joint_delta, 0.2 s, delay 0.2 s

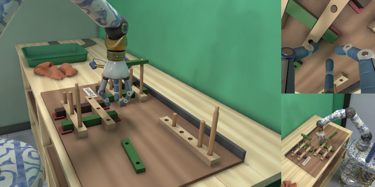R joints -22 33 3 94 -2 55 18, 503 204 92, -3 -1 -100, 99 14 -3, 34, tips 0 -29 146, 17 14 143, -18 14 144. Torso joints 488. Base. Camera 195 -541 472, 44 81 -40, 88 -47 2

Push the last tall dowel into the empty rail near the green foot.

R611477506464493551313511t500498501i508501503m492501503 B500500500
